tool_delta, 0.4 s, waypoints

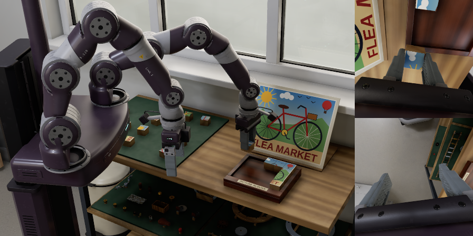R -53 834 1271, 0 100 0, 21 0 98, 94. L 199 998 1621, -2 100 1, -61 0 -79, 35. Base. Camera 1085, -3 48 88, 100 6 0

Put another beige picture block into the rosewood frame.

R500500500500500500500 L556511503500502491492 B500500500
